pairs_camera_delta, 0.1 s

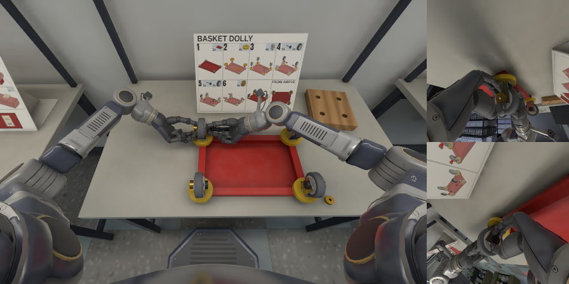R -10 -50 641, -100 1 -1, 0 39 92, 19, tips 16 28 125, 23 62 125, 7 62 125, -10 43 56, -22 42 51. L -72 -48 641, 100 0 0, 0 -78 -63, 26, tips 16 -26 124, 24 -67 125, 5 -66 125, -10 -41 58, -22 -40 53. Base. Head 0 57. Camera 598, 0 -54 -84

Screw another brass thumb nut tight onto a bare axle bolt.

R: position x=-1 y=-1 z=-1 rotation rx=+21.4 ry=-0.2 rz=+0.7 grip=-15 thumb thumb_x=-1 thumb_y=+17 thumb_z=-5 index index_x=-1 index_y=-9 index_z=-2 middle middle_x=+0 middle_y=-8 middle_z=-3 ring ring_x=+0 ring_y=-1 ring_z=+0 little little_x=+0 little_y=+0 little_z=+0 | L: position x=+0 y=+0 z=+0 rotation rx=-20.1 ry=+0.0 rz=+0.0 grip=-3 thumb thumb_x=-1 thumb_y=-3 thumb_z=+0 index index_x=+0 index_y=+1 index_z=+0 middle middle_x=+1 middle_y=+1 middle_z=+0 ring ring_x=+0 ring_y=+1 ring_z=+8 little little_x=+1 little_y=+1 little_z=+6 | base forward=+0 left=+0 turn_left=+0.0
